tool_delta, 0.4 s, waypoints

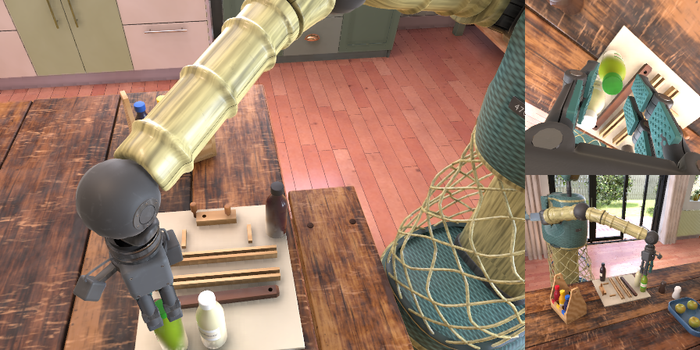R -157 564 292, 0 100 0, -46 0 89, 43. Camera 741, 0 71 70, 100 0 0

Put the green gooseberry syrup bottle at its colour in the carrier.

R500500525
